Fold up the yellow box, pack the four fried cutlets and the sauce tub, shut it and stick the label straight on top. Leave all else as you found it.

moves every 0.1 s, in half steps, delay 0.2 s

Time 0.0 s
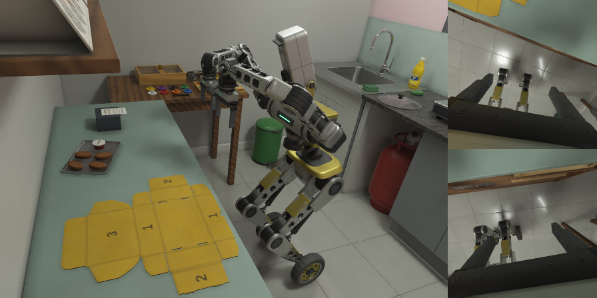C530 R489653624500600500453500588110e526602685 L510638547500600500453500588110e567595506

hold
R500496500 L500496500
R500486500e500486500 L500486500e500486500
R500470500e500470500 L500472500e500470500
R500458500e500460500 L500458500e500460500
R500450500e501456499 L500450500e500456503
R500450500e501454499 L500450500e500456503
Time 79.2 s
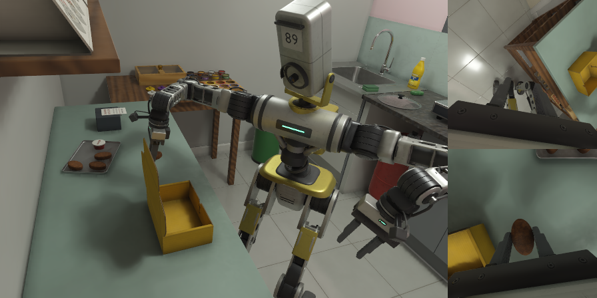C530 R449659502483598496469499595040e468617575 L588643391461592507421463549044e673599420

R563508396502494493500
R552510384499496496500
R548508382499496499500
R548506382499496499500e466460356
R545506382499496499500e483462357
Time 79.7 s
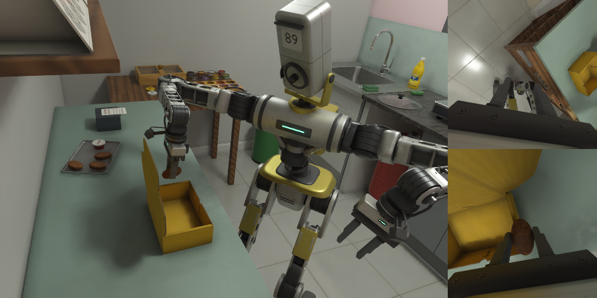C530 R468660477488599496463499593040e454609552 L588643391461592507421463549044e673599420

R544508384499496501500
R538518386497496505500
R518540388490498519500
R496562399486498529500
R483578432489498521500
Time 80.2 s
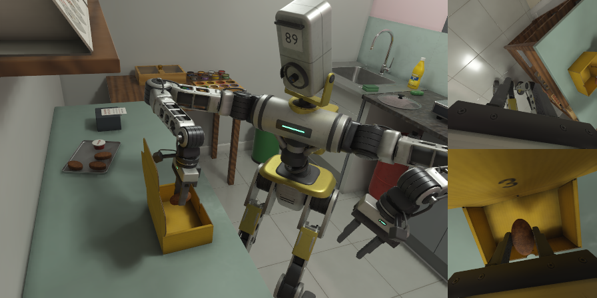C530 R479663446484599494460499592040e450601514 L588643391461592507421463549044e673599420

R478580466495500510500
R482570489e502526487
R492552497e500516494
R497528500
hold
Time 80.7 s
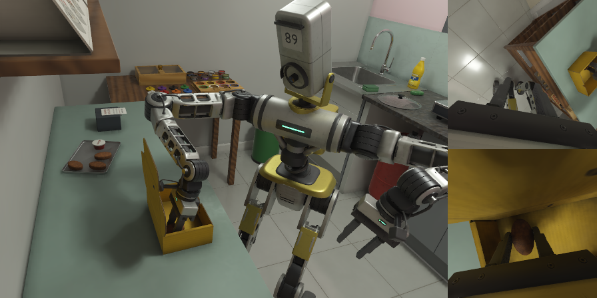C530 R475681434471595488460500592040e454607499 L588643391461592507421463549044e673599420

hold
hold
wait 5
R499500501500500500508
hold
hold
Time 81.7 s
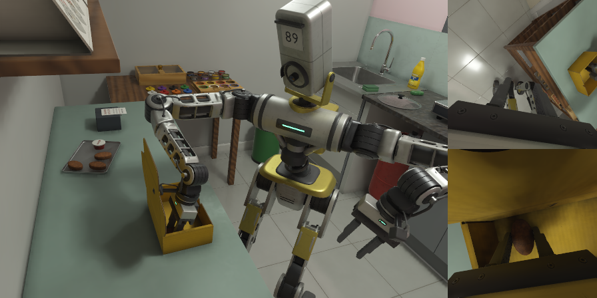C530 R475684434471595488460500592040e454609498 L588643391461592507421462549044e673599420

hold
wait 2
R511460504
R519420512500500497500
R522408540505500488500
R519422569511500477500
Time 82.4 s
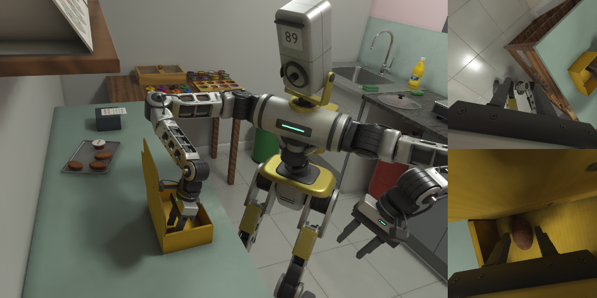C530 R476678434472595487460500592048e454607499 L587643391461592507421463549044e673599420

R503442591510500475500e485478591
R487462605508500479500
R473480612506502486500
R462492614
R458496615503502497500
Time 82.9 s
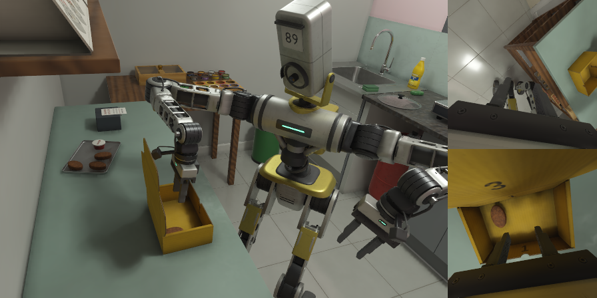C530 R477661456489599494460501592048e450601519 L588643391461592507421462549044e673599420

R456496616503504497500
R456496616503504497500
R454498613503502497500
R440498601503504500500
R424500583501506501500e556538576
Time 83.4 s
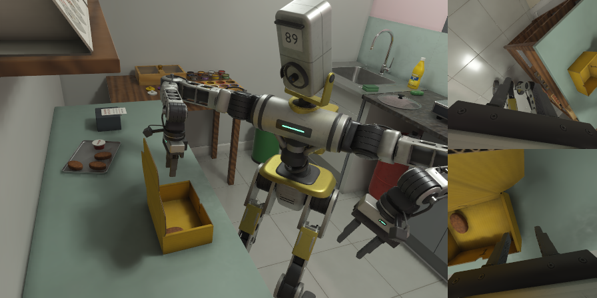C530 R465660486492600496462500593048e455610556 L588643391461592507421462549044e673599420

R404500564500508506500
R389502550498508510500
R384504547499508511500
R386506553498508510500
R393512563499506508500e512510511
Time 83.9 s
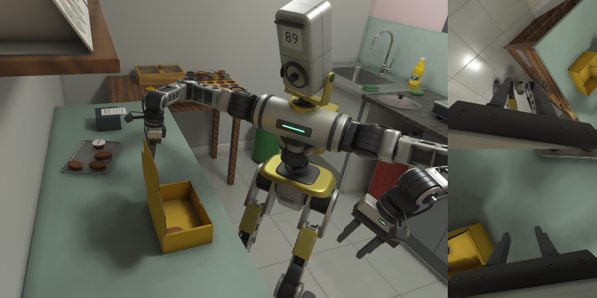C530 R441659505487599495468500595048e468617575 L588643391461592507421462549044e673599420

R398516572499506508500
R401518575498506507500
R402518576498506507500
R403518578499506508500e497502497
R403520575501504507500e487498488
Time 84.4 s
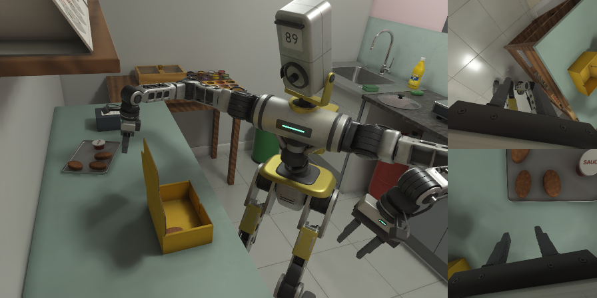C530 R413663522482598494473501596048e471619578 L588643391461592507421462549044e673599420

R410536561500504506500e480496480
R422548542500504506500
R453534523
hold
hold
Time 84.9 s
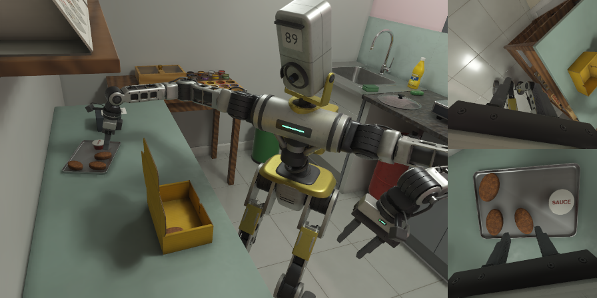C530 R391672537477597494477501597048e468618574 L587642391461592507421462549044e673599420

R497500500
hold
hold
R492522497500500500508
R485542495
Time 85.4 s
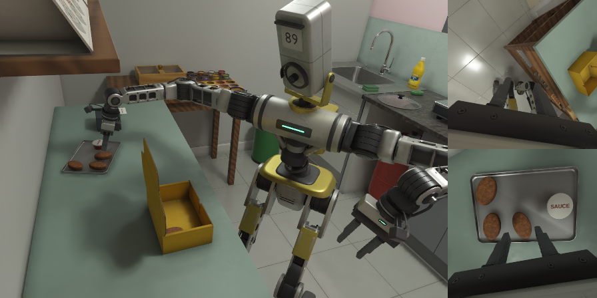C530 R390672538476597494477500597048e467617574 L588643391461592507421463549044e673599420

R486544496
R490534498
R494530500
R496528498
R499518501
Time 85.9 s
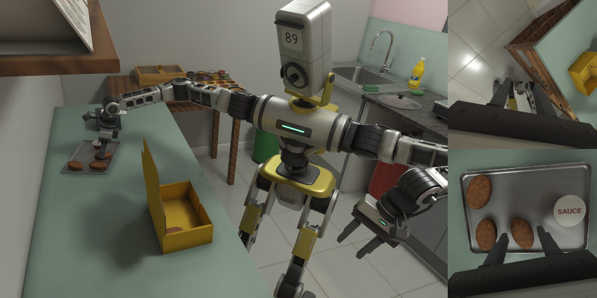C530 R387681537477597494477500597056e464616571 L588643391461592507421462549044e673599420

hold
R501500499
hold
R500500500500500500497
hold
hold
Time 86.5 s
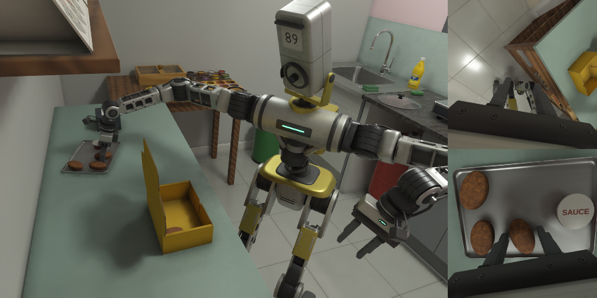C530 R387684537476597494477500597056e463616570 L588643391461592507421462549044e673599420

R500500500500500500497
hold
R500500500500500500497
hold
R500500500500500500497
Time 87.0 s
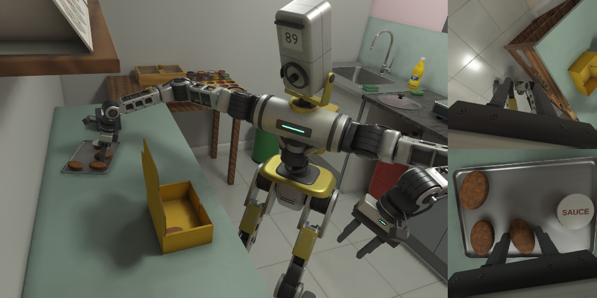C530 R386684537476597494477500597047e463616570 L588643391461592507421462549044e673599420

hold
R500500500500500500497
hold
R500500500500500500497
hold
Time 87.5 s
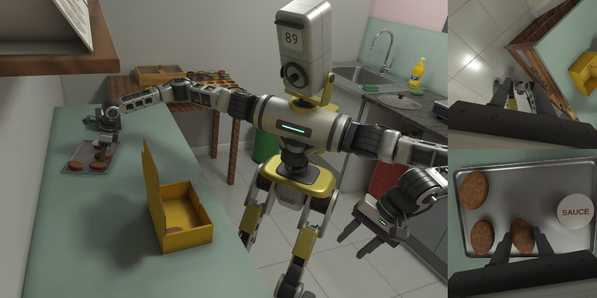C530 R386684537476597494477500597042e463616570 L588643391461592507421462549044e673599420

hold
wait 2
R506472500
R517442501
R537420502
R555414496501500499500e535516536
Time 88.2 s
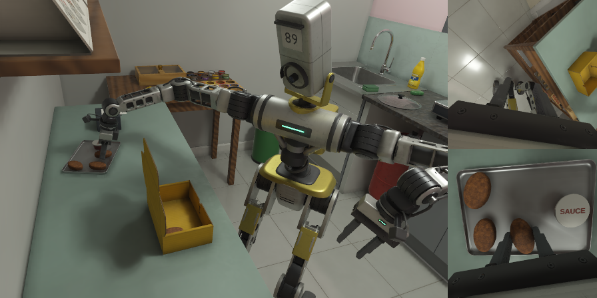C530 R387680537476597494477500597040e464616570 L587643391461592507421463549044e673599420

R574436469502498496500e532516530
R587466439502496496500e517508517
R594482422502494493500e512504511
R595484421502494493500e501500501
R594486419502494493500e495494497
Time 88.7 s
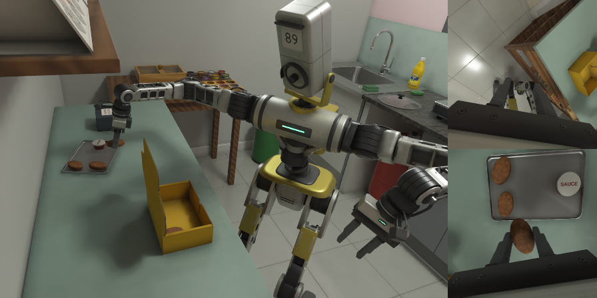C530 R406664529478597495475499597040e472619578 L588643391461592507421463549044e673599420

R597486419501496492500e487494488
R600486422501494492500e483494483
R603490430502494490500e479492479
R611494442502492490500e483490483
R615500452504490489500e483492483
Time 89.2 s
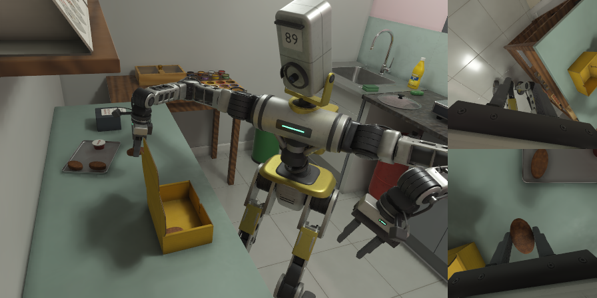C530 R432660509484599496470499595040e470618577 L588642391461592507421463549044e673599420

R615502452502490487500e476490476
R606502441502492490500e462480457
R581506420502494493500
R557508396500496497500
R547508384499496499500
